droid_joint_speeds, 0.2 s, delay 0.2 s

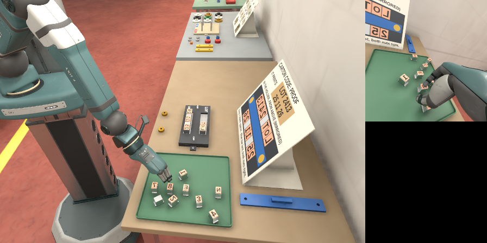R joints -50 47 111 -18 24, 406 456 61, -13 22 -97, 85 52 1, 15, tips 15 26 124, 16 68 125, 6 43 74. Torso joints 765. Base. Camera 885 461 671, -77 11 -63, 18 98 -5

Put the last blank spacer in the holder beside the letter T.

[0.09, 0.01, 0.00, -0.04, 0.04, 0.85, 0.000, 0.000, 0.000, 0.000, 0.000, 0.000, 0.000, 0.000, 0.000, 0.000, 0.000, 0.000, 0.00]
